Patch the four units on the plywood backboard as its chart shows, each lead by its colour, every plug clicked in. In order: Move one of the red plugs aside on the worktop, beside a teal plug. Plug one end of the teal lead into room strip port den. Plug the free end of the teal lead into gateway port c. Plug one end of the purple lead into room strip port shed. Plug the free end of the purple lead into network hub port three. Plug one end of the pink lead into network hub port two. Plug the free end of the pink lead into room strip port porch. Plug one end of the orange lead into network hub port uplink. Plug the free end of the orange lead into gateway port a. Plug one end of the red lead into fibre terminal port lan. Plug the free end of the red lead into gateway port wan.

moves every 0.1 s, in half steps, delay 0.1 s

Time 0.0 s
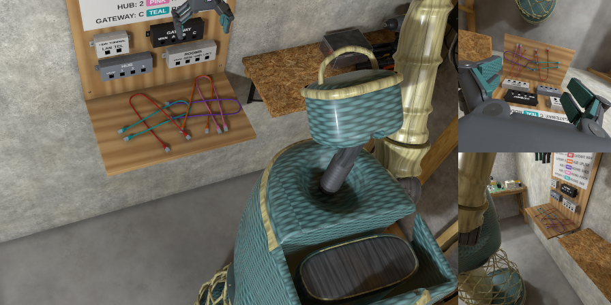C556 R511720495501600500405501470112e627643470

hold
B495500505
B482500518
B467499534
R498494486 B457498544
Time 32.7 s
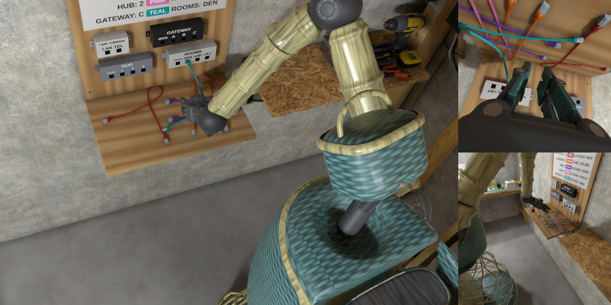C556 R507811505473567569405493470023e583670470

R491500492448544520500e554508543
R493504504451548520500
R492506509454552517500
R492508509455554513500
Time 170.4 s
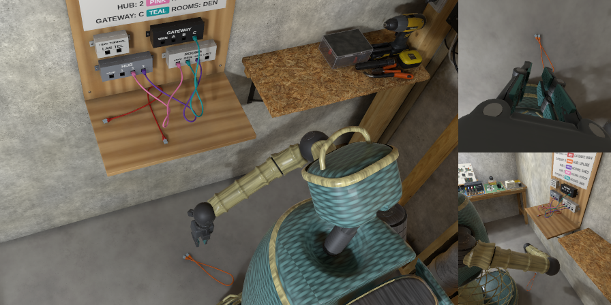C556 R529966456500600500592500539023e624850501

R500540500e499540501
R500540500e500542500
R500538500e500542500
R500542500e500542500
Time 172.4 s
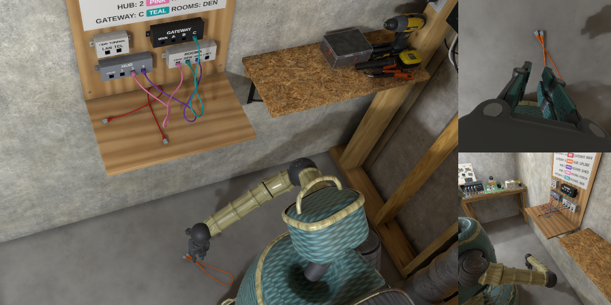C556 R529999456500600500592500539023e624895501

R500540500e499540499
R500538500e500538500
R500536500e499538501
R500542500e500542500
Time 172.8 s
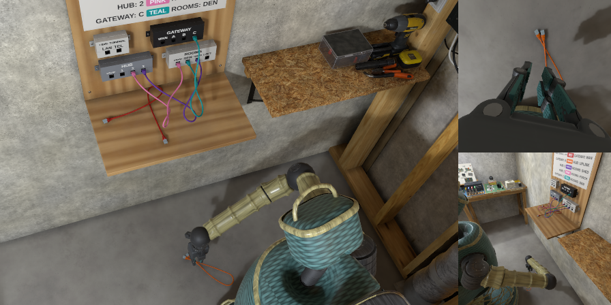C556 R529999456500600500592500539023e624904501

R500542500e500542500
R500540500e500542500
R500536500e500540500
R500534500e501538501
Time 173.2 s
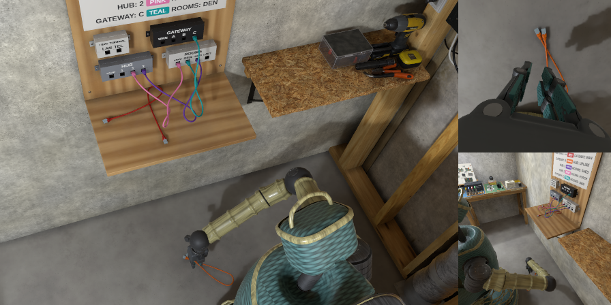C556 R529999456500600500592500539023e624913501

R500528500e501534504
R500522500e500524503
R500514500e500514500
R499506499e499508499
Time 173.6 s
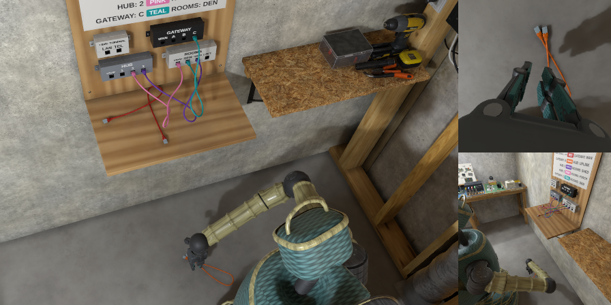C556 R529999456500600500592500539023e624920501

hold
hold
hold
R504520513496484496496
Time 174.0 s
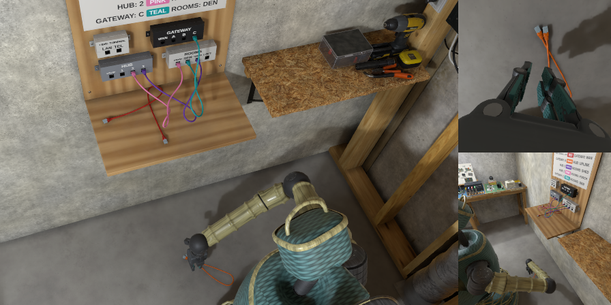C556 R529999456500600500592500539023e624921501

R508540527492464491500
R510554542488452487500
R510558544485446486500
R509552540486450491500
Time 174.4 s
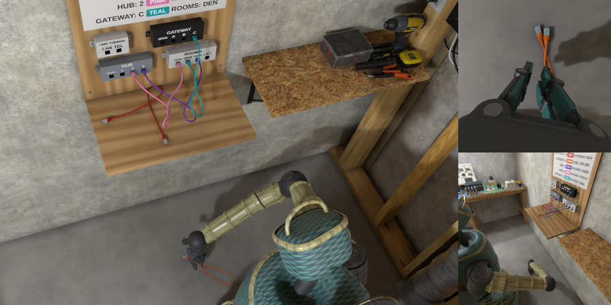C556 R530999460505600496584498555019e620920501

R508540530489462494500
R505522517493478495500
hold
hold
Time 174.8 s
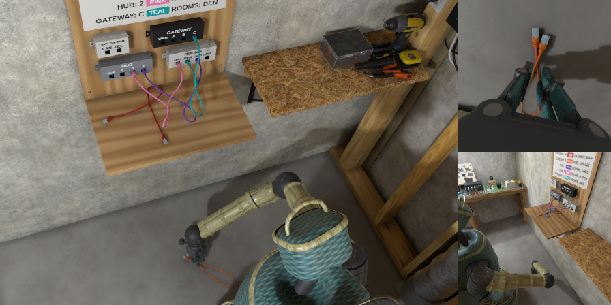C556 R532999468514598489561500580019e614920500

hold
R488512508507504507500e509512495
R478522512511506515500
R485530508508504512500
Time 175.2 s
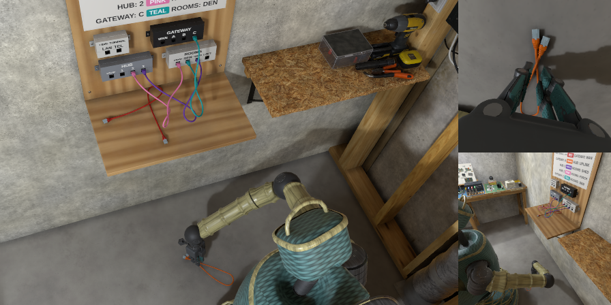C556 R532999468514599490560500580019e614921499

R494528503
R499518499
R500506500
hold
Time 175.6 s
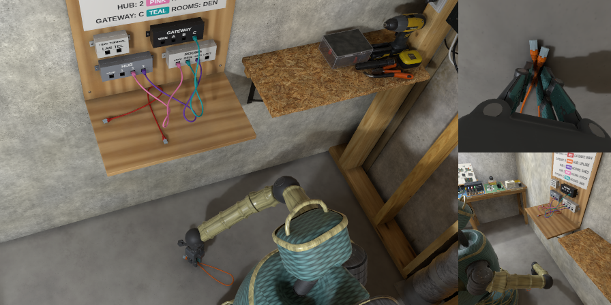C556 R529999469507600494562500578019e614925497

R500500500500500500481
R500500500
hold
hold
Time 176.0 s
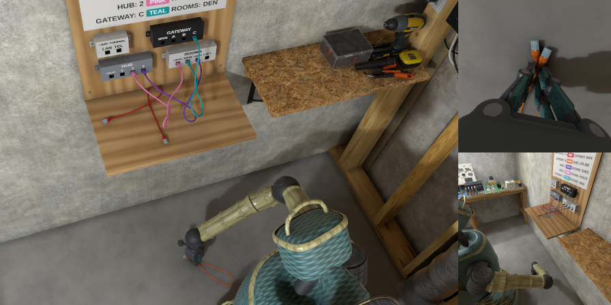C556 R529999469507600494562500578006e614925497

hold
hold
R492484488500490500500
R481470476500480500500
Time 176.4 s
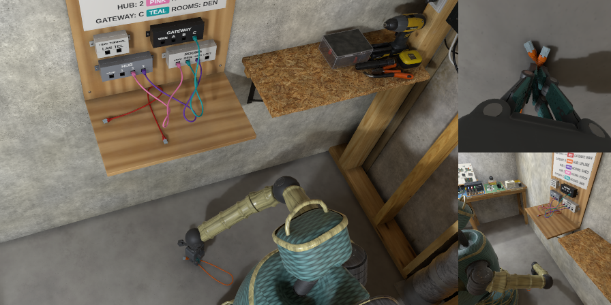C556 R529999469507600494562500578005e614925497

R472482466501470499500
R470504460500466500500
R476524470500476500500
R489536488500492500516
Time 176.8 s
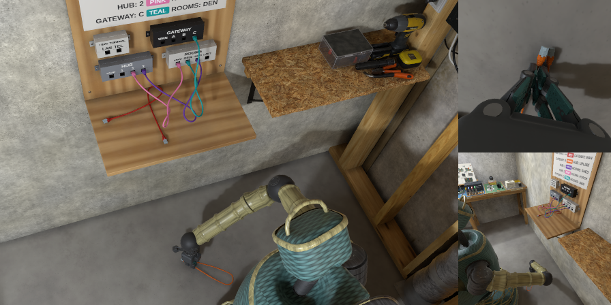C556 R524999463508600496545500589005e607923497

R497528497
hold
R500506497
R499502499500500500500
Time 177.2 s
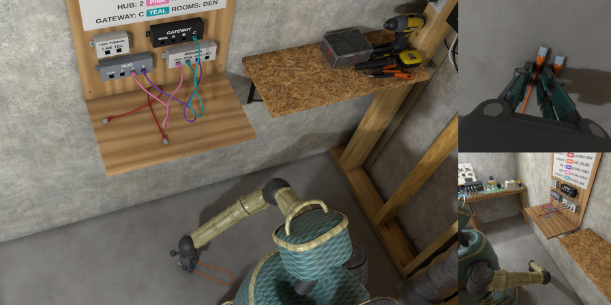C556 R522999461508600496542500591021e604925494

R500502500500500500492
hold
hold
hold
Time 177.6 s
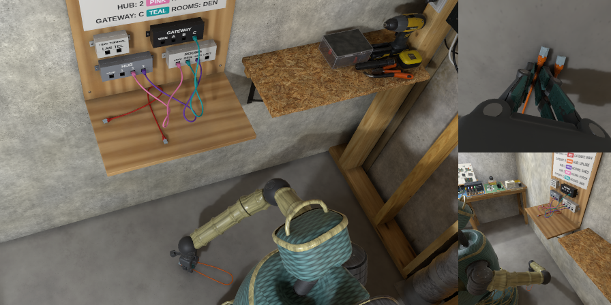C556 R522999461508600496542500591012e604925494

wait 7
R499500501500500500509
R491500505501496501500
R484500509503492506500
R481502509
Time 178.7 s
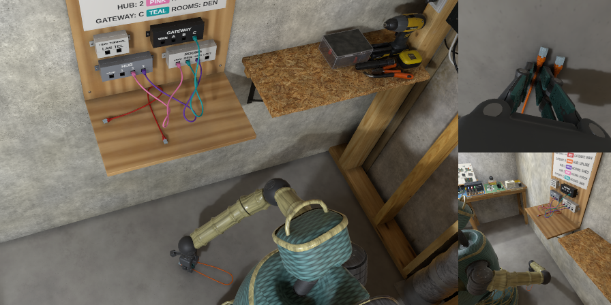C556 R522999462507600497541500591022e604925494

R484502509
R488502505
hold
R499502501501500499479
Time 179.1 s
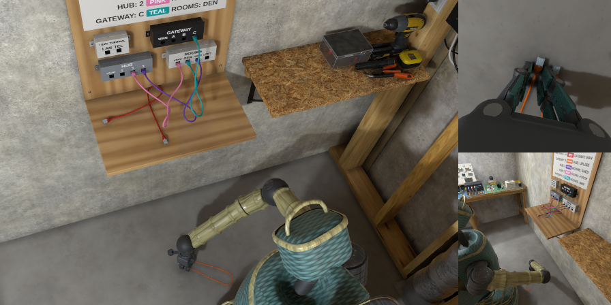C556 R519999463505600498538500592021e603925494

hold
hold
hold
hold
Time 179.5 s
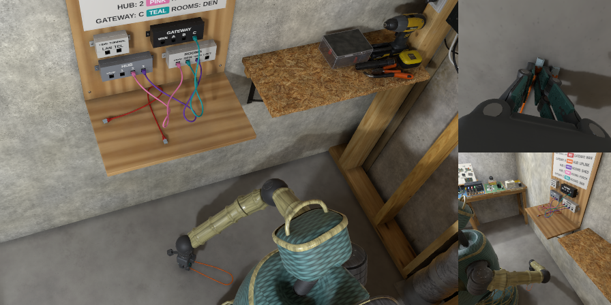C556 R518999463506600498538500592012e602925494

hold
R504478499500502500500
R507456496500506500500
R512442492501522501500
R519442485501540501500
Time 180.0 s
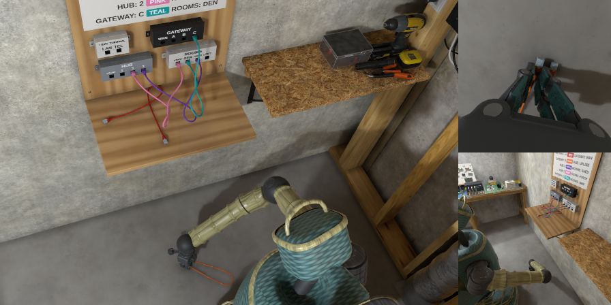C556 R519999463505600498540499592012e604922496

R525448483503554503500
R524454481503562503500e556504512
R527460482503564503500e558512507
R525462483503560503500e555512504
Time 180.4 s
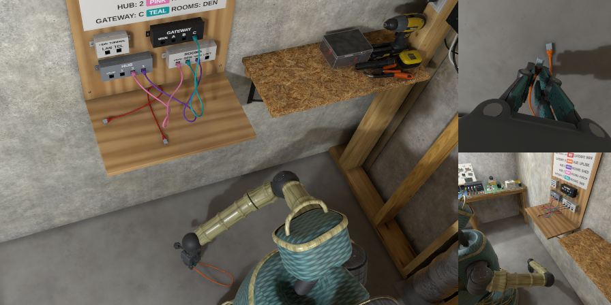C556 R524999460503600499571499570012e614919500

R521468484501550501500
R515476489501538501500
R507488493500520500500
R503498497500506500500
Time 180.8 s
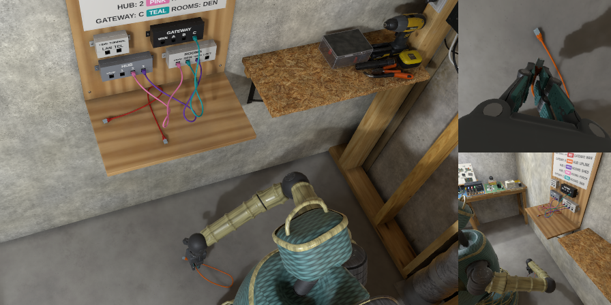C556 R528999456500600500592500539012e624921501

hold
hold
hold
hold
R500496500
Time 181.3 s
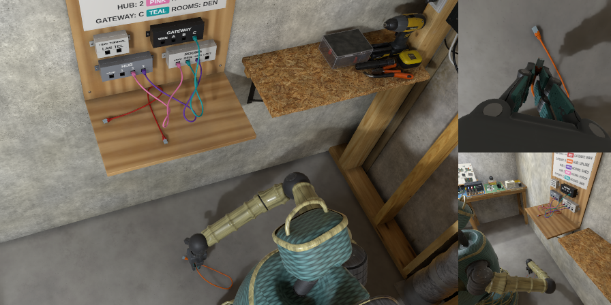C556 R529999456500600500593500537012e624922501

R500490500e503490500
R500484500e503482500
R500478500e500476500
R500472500e500472500
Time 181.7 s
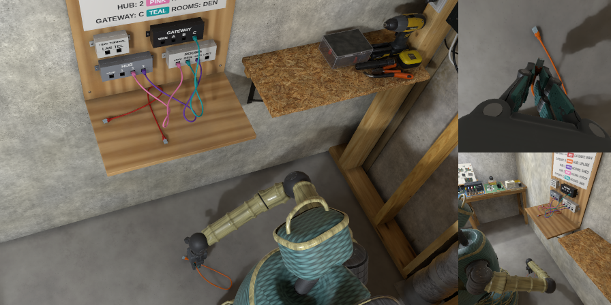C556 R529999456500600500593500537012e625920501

R500464500e500464500
R500460500e500460500
R500454500e501456501
R500448500e503454503
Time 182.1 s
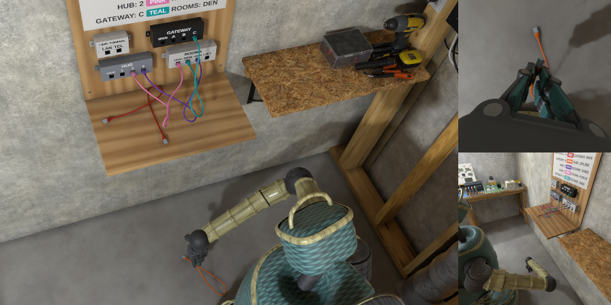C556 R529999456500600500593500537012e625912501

R500450500e503454503
R500458500e500458500
R500458500e500458500
R500458500e500458500
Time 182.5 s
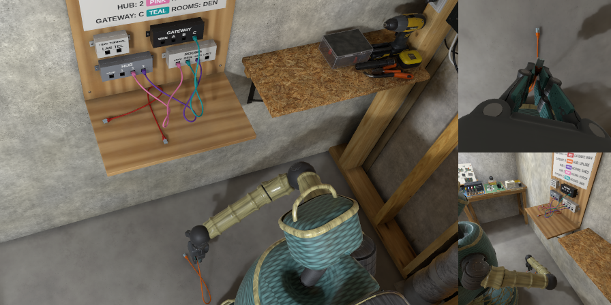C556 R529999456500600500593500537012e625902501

R500458500e500458500
R500458500e500458500
R500458500e500458500
R500460500e500458500
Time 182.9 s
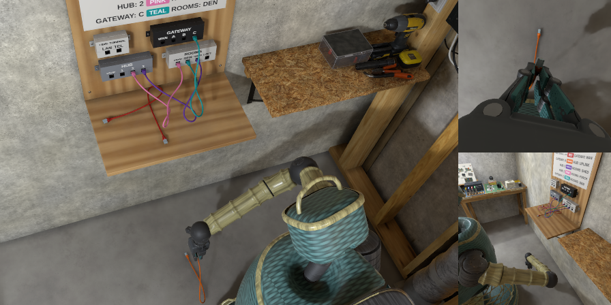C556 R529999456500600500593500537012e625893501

R500458500e500458500
R500456500e500456500
R500458500e500456500
R500458500e500456500
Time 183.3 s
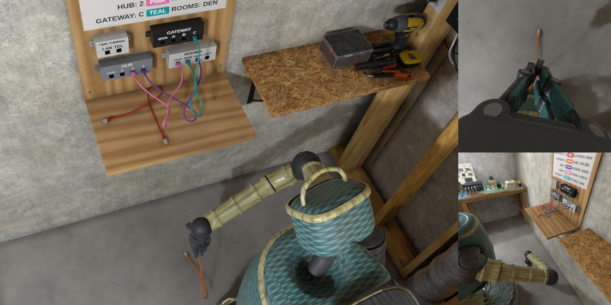C556 R529997456500600500593500537012e625884502

R499454499e500456500
R500456500e500456500
R500456500e500456500
R500458500e500458500
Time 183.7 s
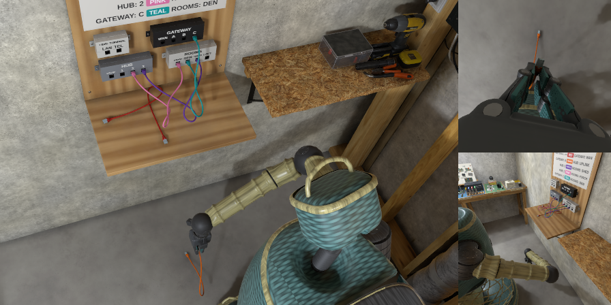C556 R529988456500600500593500537012e625874501

R500458500e500458500
R500458500e500458500
R500458500e500458500
R500456500e501458501
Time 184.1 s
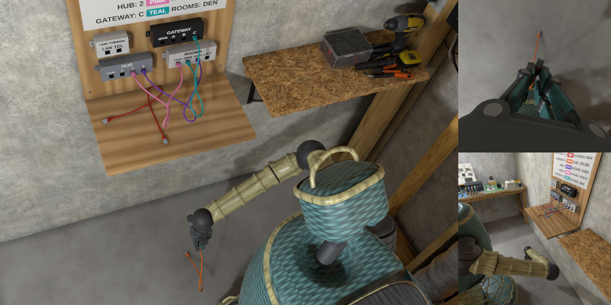C556 R529978456500600500593500537012e625865501

R500458500e500460500
R500462500e500460500
R499460499e500460500
R499460499e500460500
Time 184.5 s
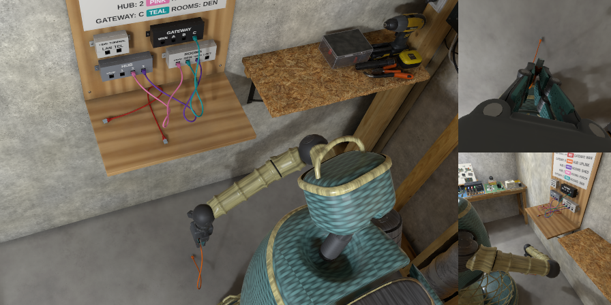C556 R529970456500600500593500537012e625856502

R500460500e500458500
R500460500e500458500
R500456500e501456501
R500458500e501458501
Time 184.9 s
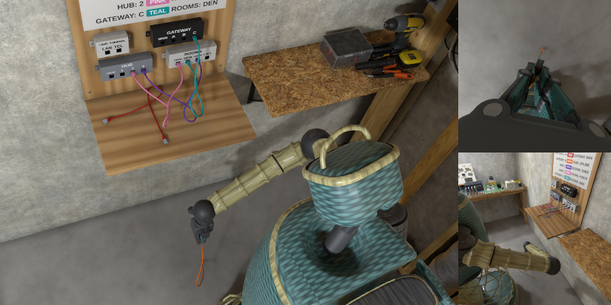C556 R529960456500600500593500537012e625847501

R500460500e500460500
R500462500e501460499
R500456500e500456500
R500456500e500456500
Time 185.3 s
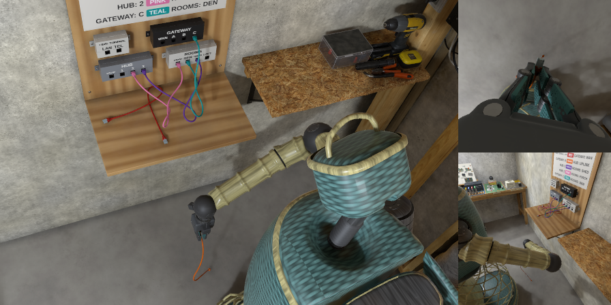C556 R529952456500600500593500537012e625838501

R500456500e500458500
R500458500e500458500
R500462500e500460500
R499470499e500466497
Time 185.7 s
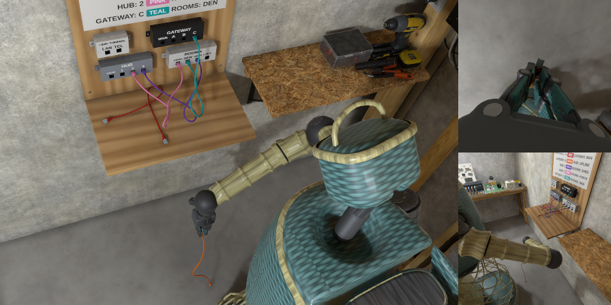C556 R529942456500600500593500537012e625828501

R499476499e500472497
R500482500e501478499
R501488499e503488500
Re501494501
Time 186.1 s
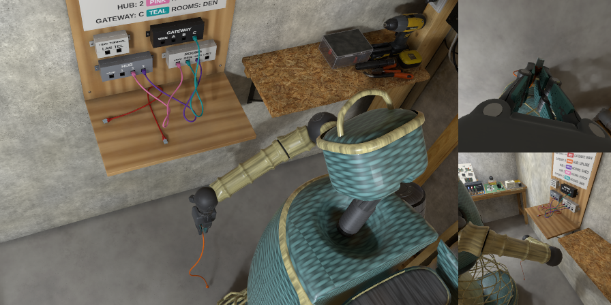C556 R529938456500600500593500537012e624822501

hold
hold
hold
hold
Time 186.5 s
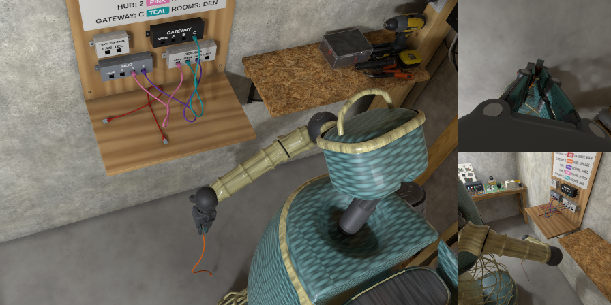C556 R529937456500600500593500537012e624822501

hold
hold
hold
hold
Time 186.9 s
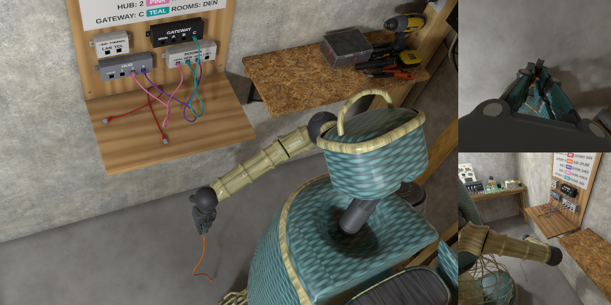C556 R529937456500600500593500537012e624822501

hold
hold
hold
hold
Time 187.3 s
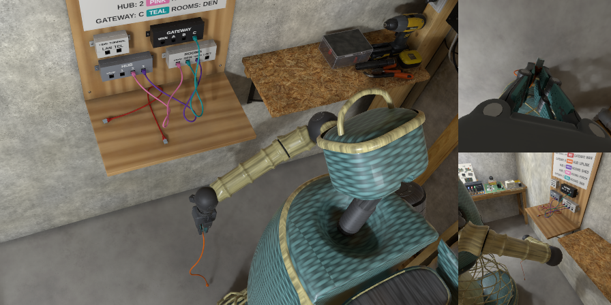C556 R529937456500600500593500537012e624822501

hold
hold
hold
hold
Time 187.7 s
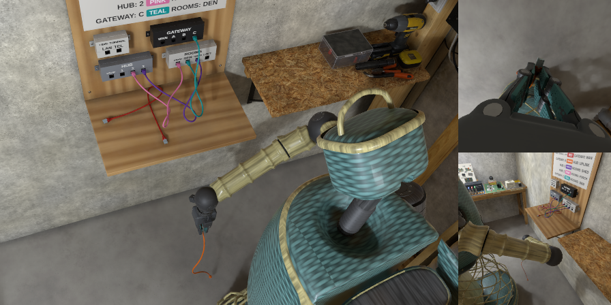C556 R529937456500600500593500537012e624822501

hold
hold
hold
hold
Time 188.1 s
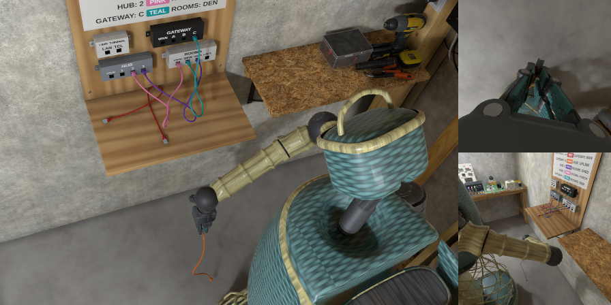C556 R529937456500600500593500537012e624822501

hold
hold
hold
hold
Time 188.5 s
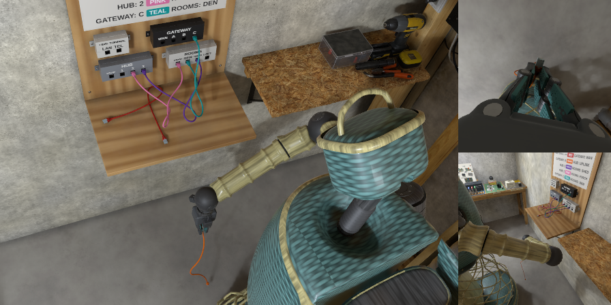C556 R529937456500600500593500537012e624822501

hold
hold
hold
hold
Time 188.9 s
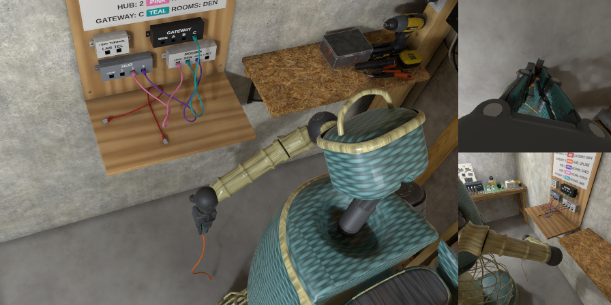C556 R529937456500600500593500537012e624822501

hold
hold
hold
hold
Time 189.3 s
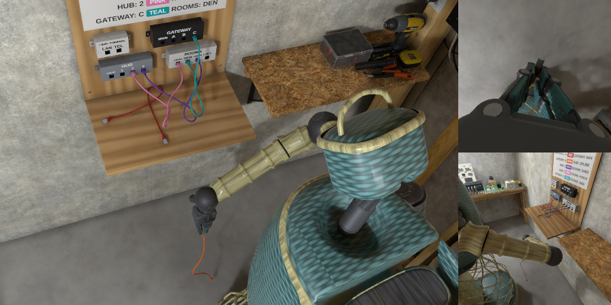C556 R529937456500600500593500537012e624822501

hold
hold
hold
hold
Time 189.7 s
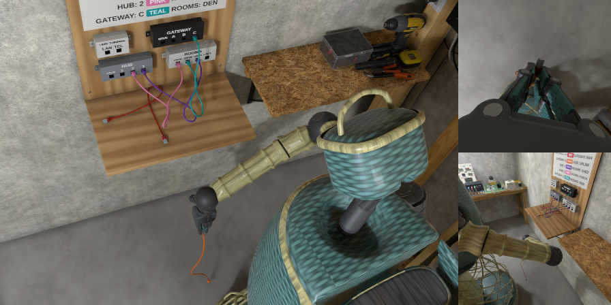C556 R529937456500600500593500537012e624822501

hold
hold
hold
hold
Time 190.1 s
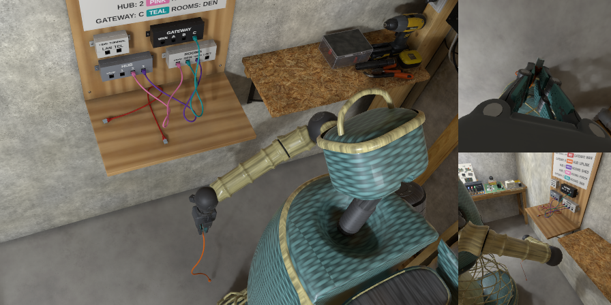C556 R529937456500600500593500537012e624822501

hold
R497470497
R493440493
R489418491501500501500
R489408488503500500500
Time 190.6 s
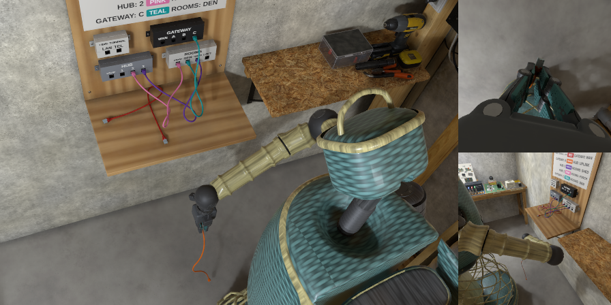C556 R528931455500600500593500537012e625818503

R489402488503500500500e497458521
R489402488e498460518
R491402490503500500500e495458518
R489402488
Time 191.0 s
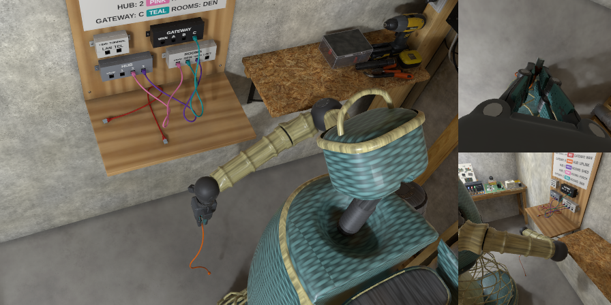C556 R526910453499600502593500537012e625809507

R487404488503500500500
R482404489503500500500
R479404489504500502500
R475404490504500502500e474458510
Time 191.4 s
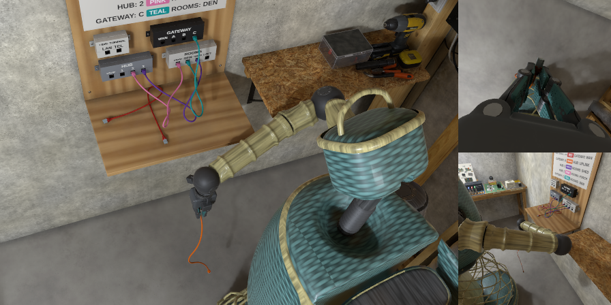C556 R523889451498600505593500537012e622799511

R471406491506500500500e468460507
R468408488506500500500
R467408490507500502500
R465408491505500503500
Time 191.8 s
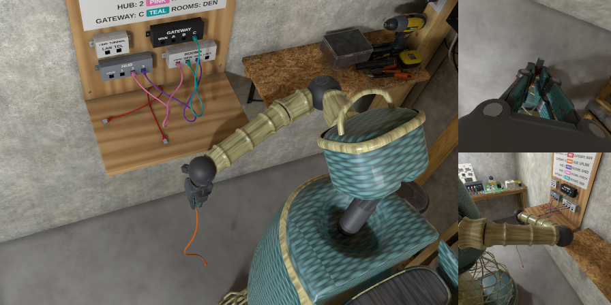C556 R518870449497600508593500537012e615789513

R466406492505500503500
R466406492505500503500e462452499
R464408492507500502500e460454498
R461410495507500502500e459448496
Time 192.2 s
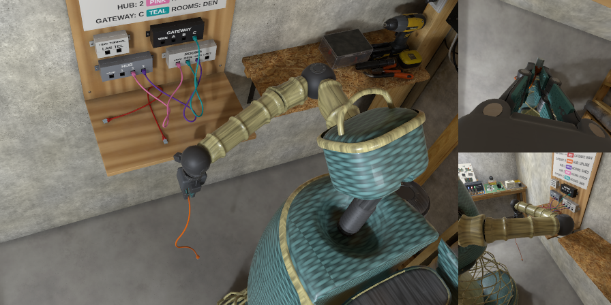C556 R510847447494599514593500537012e607777514

R452416506508500503500e456444493
R444424518508500503500e462446494
R436434530508500503500e461456489
R431440540510500505500
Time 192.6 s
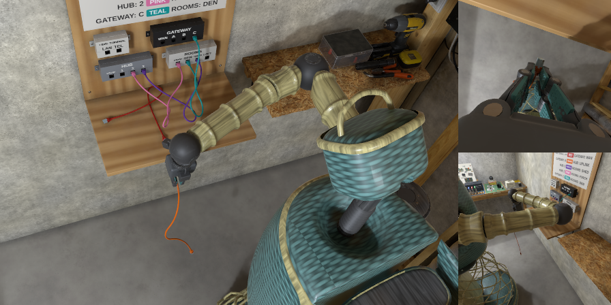C556 R501831448493598519593500537012e598766513

R428448543510500505500
R428448546510500505500
R429452550510500505500
R432456559512500505500e474472489
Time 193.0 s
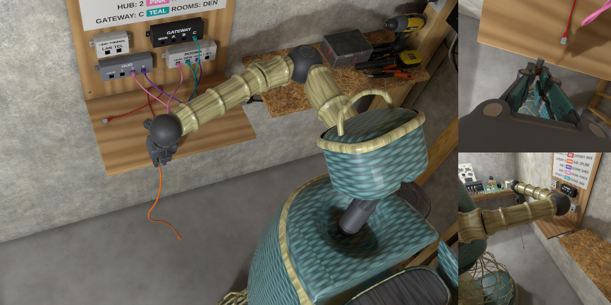C556 R484817458490596526593500537012e590757510

R435462569512500505500
R437466580514500506500
R441470587512500508500
R444474590512500508500
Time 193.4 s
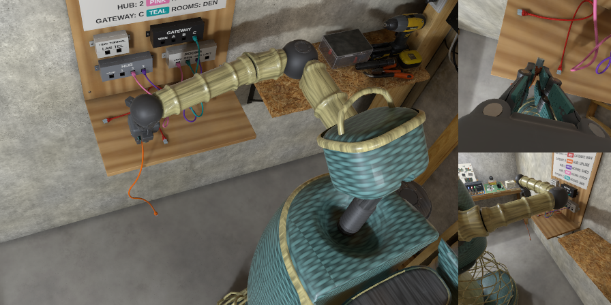C556 R470808473488593534593499536012e585750508

R445476595514500506500
R445476595514498506500e485490492
R445478592514498506500
R447484591514500506500
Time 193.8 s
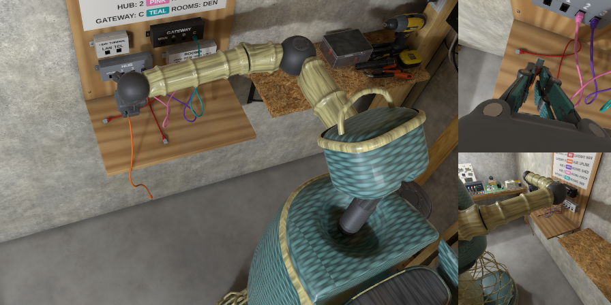C556 R458802493484589542593500537012e582746506

R453504582512500505500
R462528569512500505500
R475554550510500505500
R487566533507498505500
